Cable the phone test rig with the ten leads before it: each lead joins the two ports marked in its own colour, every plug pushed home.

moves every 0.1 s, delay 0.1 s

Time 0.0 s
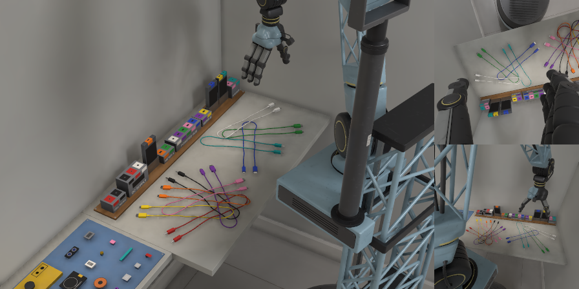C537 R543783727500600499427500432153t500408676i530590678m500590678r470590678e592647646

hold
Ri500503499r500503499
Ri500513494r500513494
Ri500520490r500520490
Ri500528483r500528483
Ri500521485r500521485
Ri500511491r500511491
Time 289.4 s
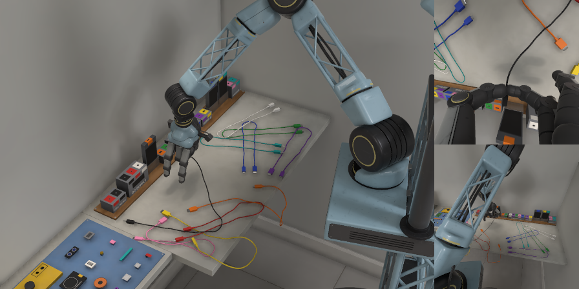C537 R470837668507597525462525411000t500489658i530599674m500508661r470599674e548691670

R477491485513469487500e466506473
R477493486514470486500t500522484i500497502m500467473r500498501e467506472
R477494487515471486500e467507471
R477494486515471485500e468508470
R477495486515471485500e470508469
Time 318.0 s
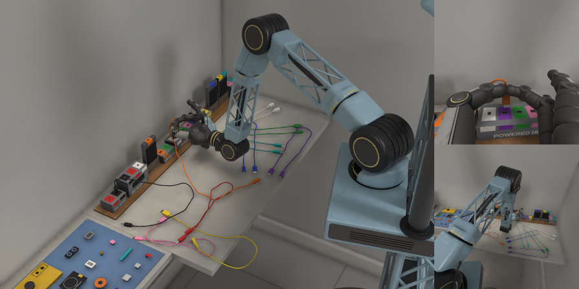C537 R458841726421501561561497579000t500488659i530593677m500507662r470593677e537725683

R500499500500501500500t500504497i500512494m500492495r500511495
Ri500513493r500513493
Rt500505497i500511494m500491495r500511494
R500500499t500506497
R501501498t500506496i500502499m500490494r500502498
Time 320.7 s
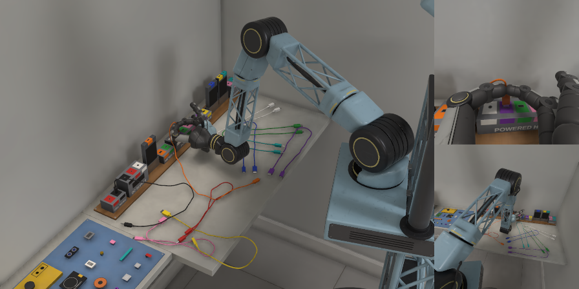C537 R458845725421502561561496580000t500488659i530604672m500507662r470604672e536729684

R506502501499495500500t500510493i500493504m500483489r500493503
R504502502499488499500t500508495i500493503m500486492r500493503
R504502503500483499500t500507496i500495502m500489493r500495503
R503502503500482500500t500506496m500491494
R502502502500482500500t500505496m500492495
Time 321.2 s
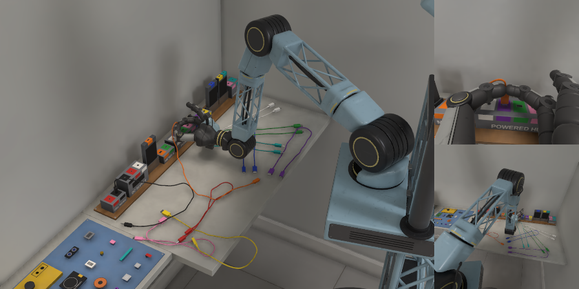C537 R459845726410502543543496590000t500487659i530595676m500507662r470596676e540728687

R502502502500482499500t500505497i500502499m500493496r500502499
R503502502500482499500t500504497i500506498m500494496r500505497
R502502502499481499500i500508496r500508496
R501502503499481499500i500509495r500509495
R501502503500482500500i500508495m500495497r500509495
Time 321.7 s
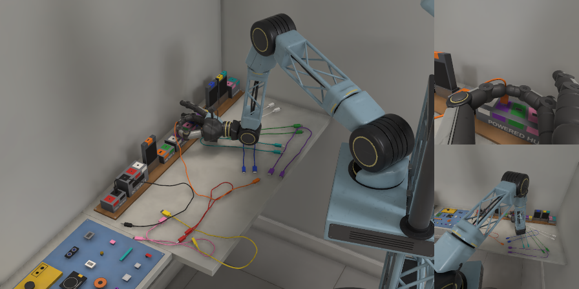C537 R459845726401503513513497599000t500487660i530603672m500507662r470603672e544731691

R501502502500482500500i500508496r500507496e501513505
R501502502500482500500i500506496r500506496
R501502501500487499500i500504497r500505497
R502502501500494499500t500504498i500503498r500504497
Ri500503498r500503498
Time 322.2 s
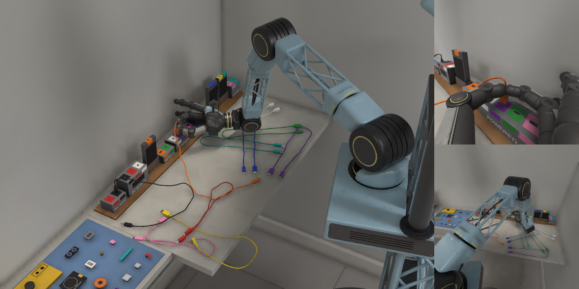C537 R459845726401503489489497599000t500487660i530612667m500507661r470612667e544735693

Ri500502499
Rr500502499
Ri500501499
Ri500501499
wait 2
Rt500506497i500501499m500492496r500501499
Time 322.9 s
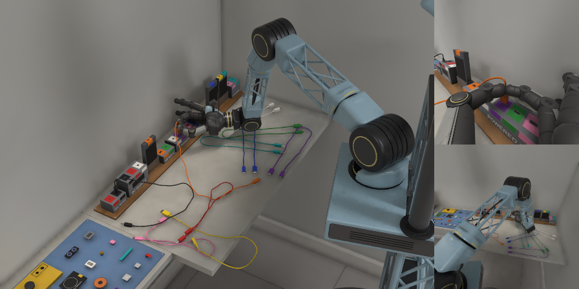C537 R459845726401503489488497599000t500487660i530615665m500507662r470615665e544735693

Rt500512492i500499501m500482488r500499500
R501500500t500519487i500495504m500472479r500496502
R501498500t500523482i500492505m500466471r500492505
R501495501i500492505r500492505
R501491501t500523482i500492505r500492505
R501490500i500492505m500466471r500492505
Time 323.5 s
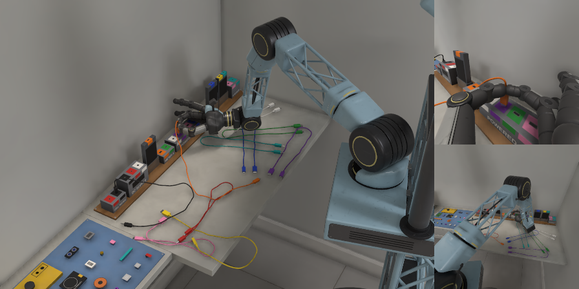C537 R460844727401503489489497599000t500488659i530606670m500507662r470606670e545734692

R500490499t500520485i500492505m500469475r500492504
R500494499t500517488i500491504m500474480r500491504
R500497500t500514491i500492504m500478485r500491504
Rt500512492i500495502m500481487r500493503
Ri500496501
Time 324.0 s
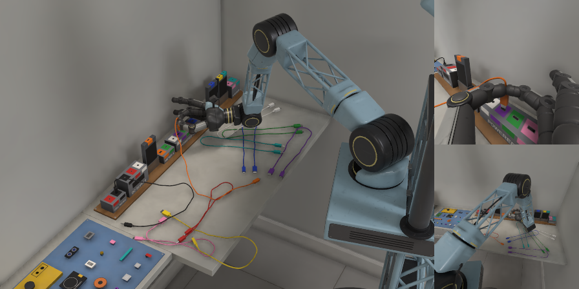C537 R460841726401503489489497599000t500488659i530594677m500507662r470593676e545731692

Ri500499500r500499501
hold
Ri500502499r500502499
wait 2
R499496490
R497493478
R486493461502502501500
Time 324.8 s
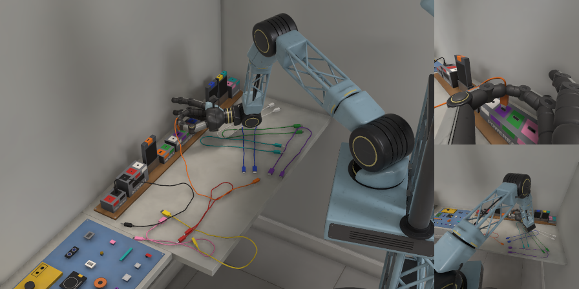C537 R459840724401503489489497599000t500488659i530594676m500507662r470594676e544729690

R476497450505505501500
R468501447508509501500t500513491m500480486e472489473
R468504453510512501500t500515489i500501500m500476483r500501500
R474507469508509501500t500517488m500474480
R482507485504505501500t500519486m500471477
